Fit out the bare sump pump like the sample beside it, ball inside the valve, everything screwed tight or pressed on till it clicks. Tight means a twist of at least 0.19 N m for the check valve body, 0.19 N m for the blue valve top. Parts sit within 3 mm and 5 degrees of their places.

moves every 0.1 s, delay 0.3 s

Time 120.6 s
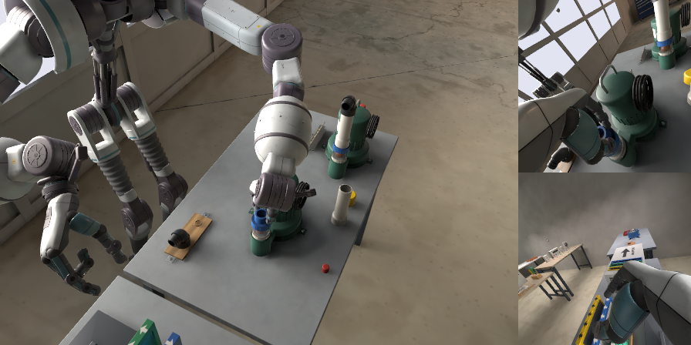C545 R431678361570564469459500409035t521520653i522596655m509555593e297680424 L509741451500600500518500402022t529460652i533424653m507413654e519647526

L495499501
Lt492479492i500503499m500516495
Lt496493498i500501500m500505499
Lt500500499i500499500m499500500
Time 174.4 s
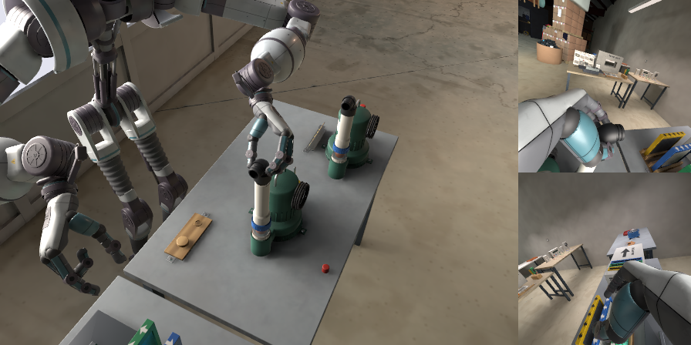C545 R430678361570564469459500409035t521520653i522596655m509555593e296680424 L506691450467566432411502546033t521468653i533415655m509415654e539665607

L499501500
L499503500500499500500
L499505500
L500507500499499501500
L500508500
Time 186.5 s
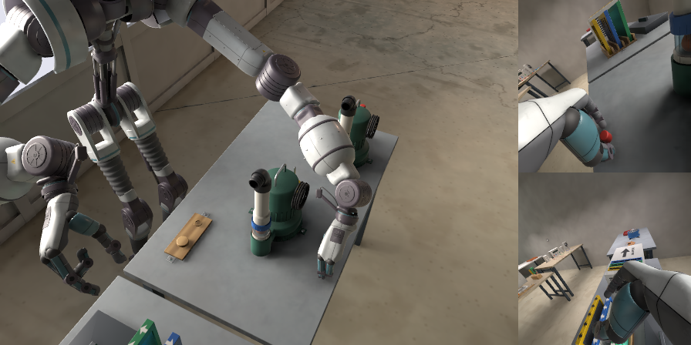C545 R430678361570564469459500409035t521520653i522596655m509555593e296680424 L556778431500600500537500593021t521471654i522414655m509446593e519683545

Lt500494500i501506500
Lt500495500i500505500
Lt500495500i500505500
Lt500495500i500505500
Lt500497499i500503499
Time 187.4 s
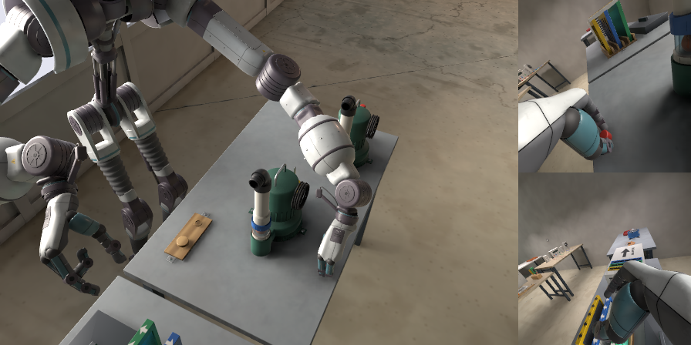C545 R430678361570564469459500409035t521520653i522596655m509555593e296680424 L556778431500600500537500593006t521461654i523423655m509446593e519683545

L500491501m500500496e507492505
L500482503500499500500m500500496
L499472505500498500500m500500496
L498462508500496500500
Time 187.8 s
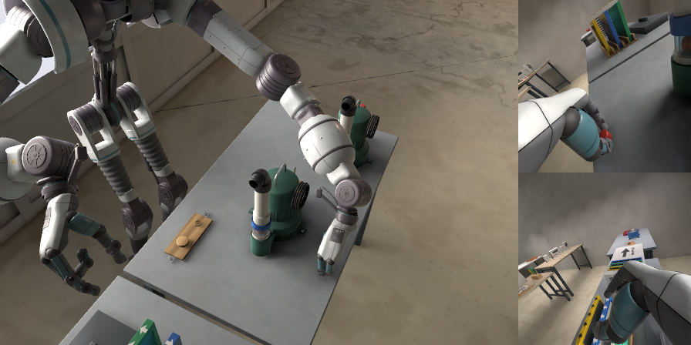C545 R430678361570564469459501409035t521520653i522596655m509555593e296680424 L556777431500600500537500593005t521460653i524423655m509446587e520682546

L497454510500496501500m500500496
L496448512500495501500e525469533
L496447514500495501500m500500497e524466533
L495446516500494501500e522465534
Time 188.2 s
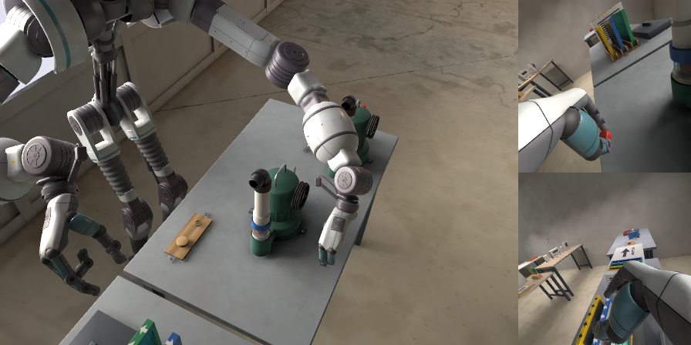C545 R430678361570564469459501409035t521520653i522596655m509555593e296680424 L555763434501600500533500594005t521460653i524423655m509446583e529674557

L494449519500494501500t502488496m500499498e518469534
L494449521500494501500e516468535
L494450524500495501500e514469535
L493454528500495501500
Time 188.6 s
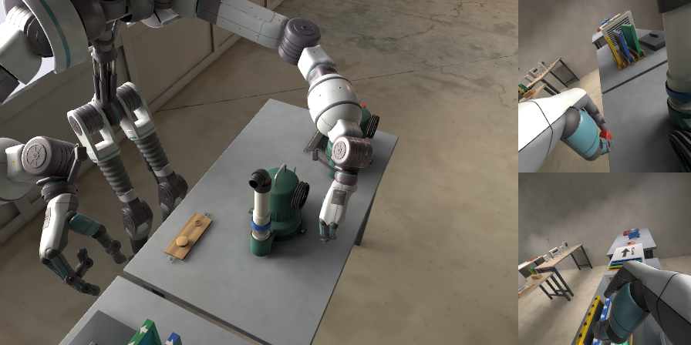C545 R430678361570564469459501409035t521520653i522596655m509555593e296680424 L553741440500600500525500597005t521460653i524423655m509446580e537661572

L493455530500494500500
L491459535501494501500
L489465539501495501500e505476544
L488473544500495501500e503480547
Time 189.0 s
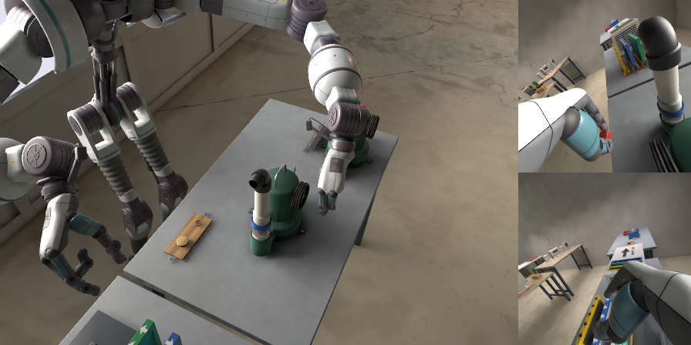C545 R430678361570564469459501409035t521520653i522596655m509555593e296680424 L550722451501600499517500599005t521459653i524423655m509445579e542649587

L488481547500494500500e500485550
L487493550501494501500e497492551
L487501550501495501500e494495550
L487513549501495501500
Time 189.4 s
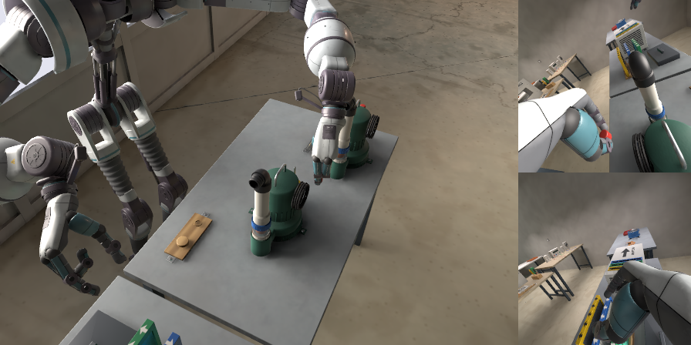C545 R430678361570564469459501409035t521520653i522596655m509555593e296680424 L545710468501600499509500600005t521459653i524423655m509445579e543641607

L488521546500494501500
L489530543500494501500
L490534539500495500500
L491538534501495500500
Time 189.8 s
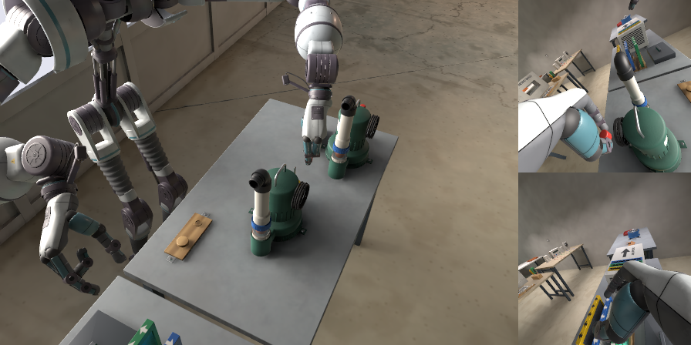C545 R430678361570564469459501409035t521520653i522596655m509555593e296680424 L540714488500600500501500600005t521459653i524423655m509445579e540641626

L492539528501495500500e492509521
L494535521500496500500e494508514
L496527514500497500500
L498519508
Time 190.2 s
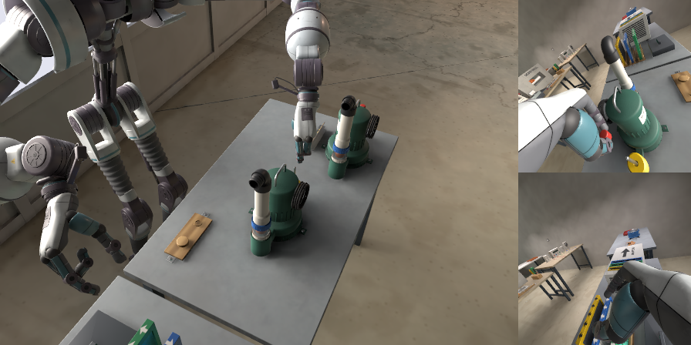C545 R430678361570564469459501409035t521520653i522596655m509555593e296680424 L535729502500600500493500600005t521459653i524423655m509445579e535645639

L500509503
L500504501
L500502500
L500501500
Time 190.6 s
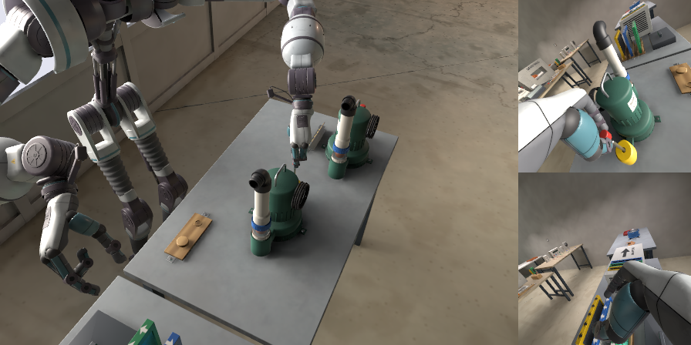C545 R430678361570564469459500409035t521520653i522596655m509555593e296680424 L534737506500600500490500600005t521459653i524423655m509445579e534648641

hold
hold
L500501500t503489497i502513496m500499499
L499502500
L499503501
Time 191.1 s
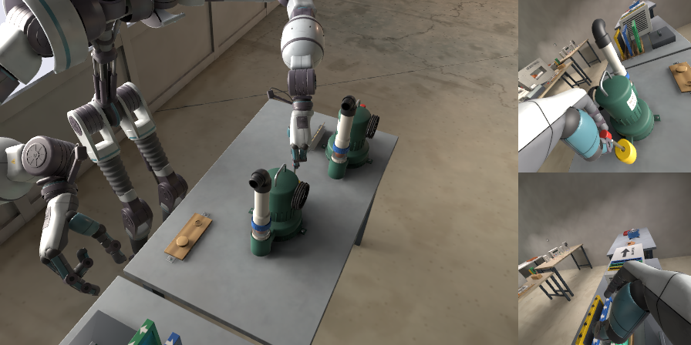C545 R430678361570564469459500409035t521520653i522596655m509555593e296680424 L534737506500600500491500600005t521459653i524423655m509445579e534648641

L500504501
L500505501
L500506501499500501500
L500507501
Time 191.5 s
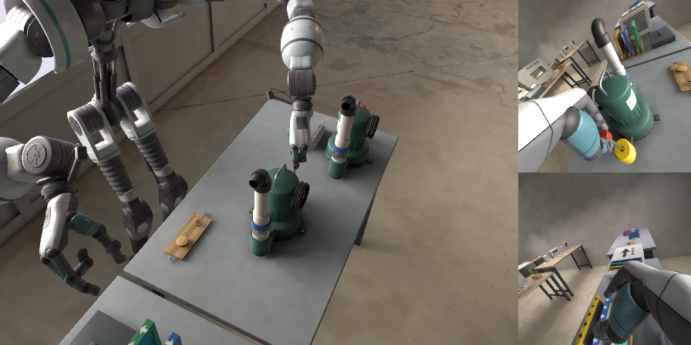C545 R430678361570564469459500409035t521520653i522596655m509555593e297680424 L534738507500600500491500600006t523460653i524423655m509444578e534648641

L500508501
L499507500
L500506500t500489497
hold
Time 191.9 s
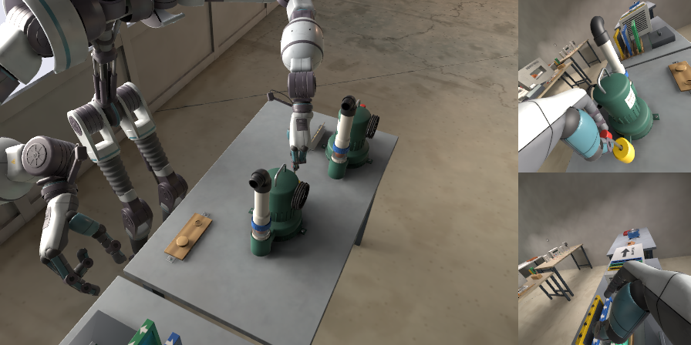C545 R430678361570564469459500409035t521520653i522596655m509555593e296680424 L534741507499600499491501600006t523460653i524423655m509444578e534649642

hold
hold
Lt502484495i503517494m500500501
Lt503469489i505531487m500501503
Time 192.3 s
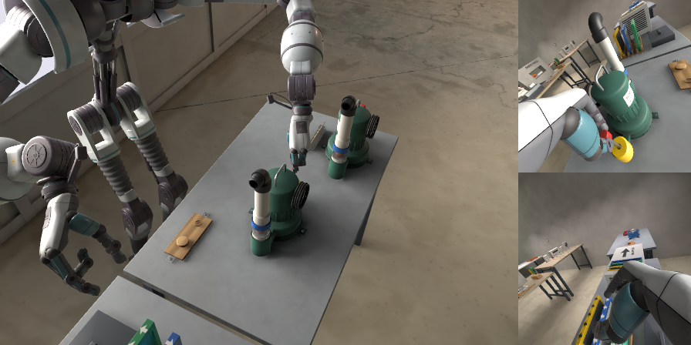C545 R430678361570564469459500409035t521520653i522596655m509555593e297680424 L534743507499600499491501600006t522460653i524424655m509444578e534650641

Lt506454478i509545476
Lt507453477i508546474m500500501
L500502500m500499499
L501505500t510453476
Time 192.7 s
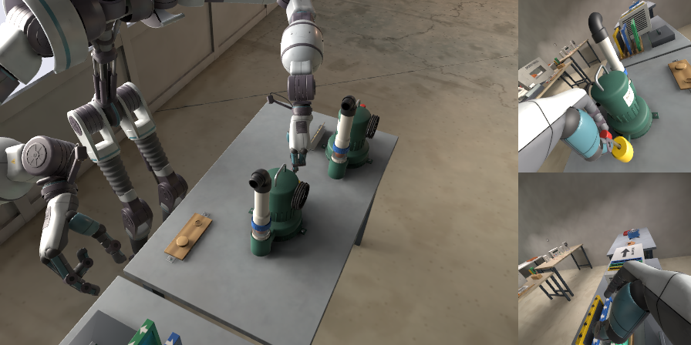C545 R430678361570564469459500409035t521520653i522596655m509555593e297680424 L534743507499600499491501600004t521459653i527425655m509445580e534650641

L501508500m500500499
L501511500
L501513500
L501514499t508453476i509545475m500500499
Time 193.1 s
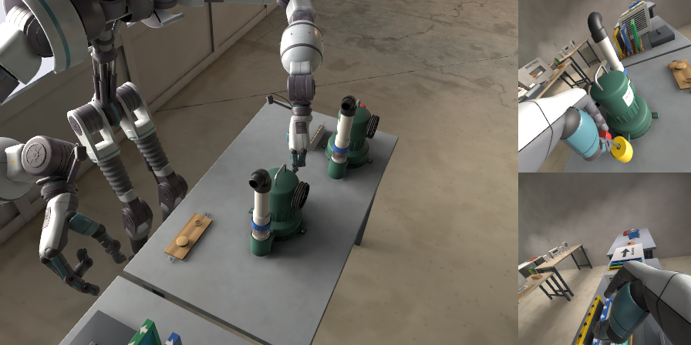C545 R430678361570564469459500409035t521520653i522596655m509555593e296680424 L534743507499600499491501600004t519459653i524425654m509444580e534650641

hold
L501510500501500500500
hold
hold
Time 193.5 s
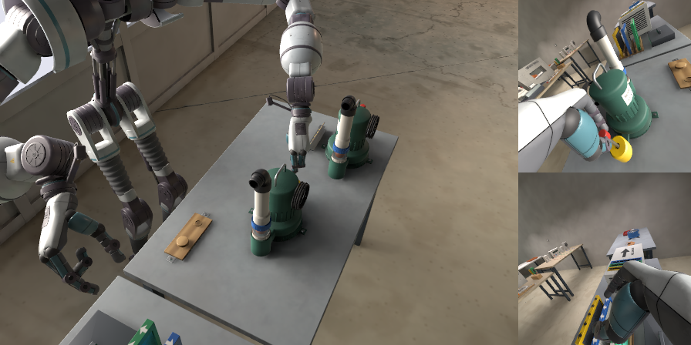C545 R430678362570564469459500409035t521520653i522596655m509555593e297680424 L534745507500600499490501600003t520459653i524426654m509444579e534651641

L502509500
L502507500
L502504500
L502501500
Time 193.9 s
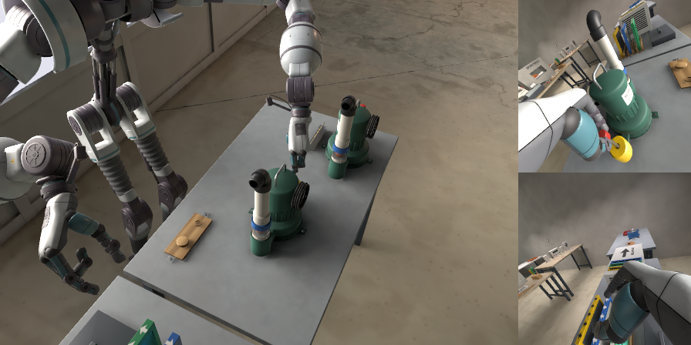C545 R430678362570564469459500409035t521520653i522596655m509555593e296680424 L534745507500600499490501600003t519459653i524426654m509444579e534651641

L502499500
L501497500
hold
hold
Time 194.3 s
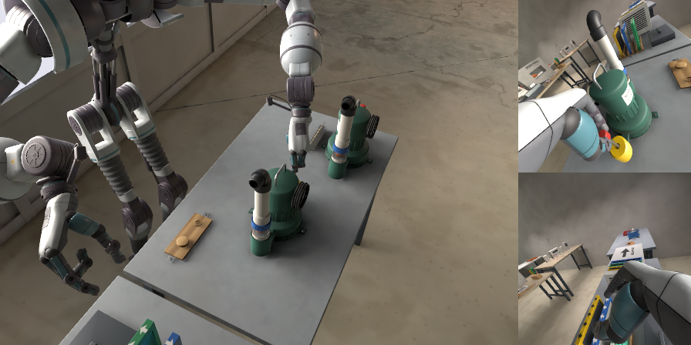C545 R430678361570564469459501409035t521520653i522596655m509555593e296680424 L534744507500600499490501600003t519459653i525426654m509444579e534651641

hold
hold
Lt506463484i506535484
Lt502487496i502513496
Lt500501500i500499500
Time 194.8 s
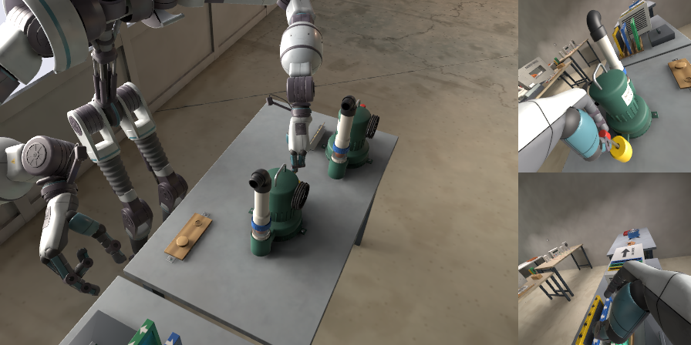C545 R430677361570564469459500409035t521520653i522596655m509555593e296680424 L534744507500600499490501600004t519459653i525426654m509444578e534651641

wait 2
Lt500500499i500500499
Lt500502499i500499499
L501500500t501507500i499494500m500501504
Lt502508500i498491500m500502508
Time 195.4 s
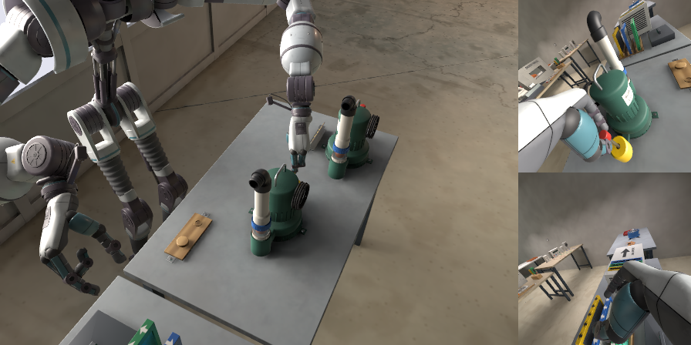C545 R430678361570564469459500409035t521520653i522596655m509555593e297680424 L534744507500600499491501600008t519462653i525423655m509444578e534651641

Lt502504501m500502509
L499499500t501502500m500501509
L499494500t501503500i499496500m500499506e501494500
L500487500t501506500i499495500m500500503
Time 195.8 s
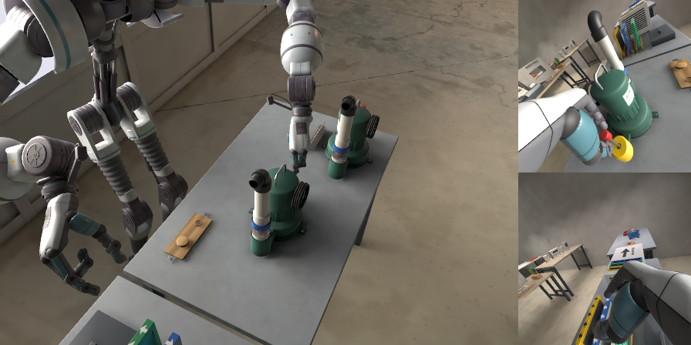C545 R430678361570564469459500409035t521520653i522596655m509555593e297680424 L534744507500600499490501600017t520468653i523416654m509446584e534651641

L501475500i499497500m500499502
L500465501t500503500
L499453500
L500448500
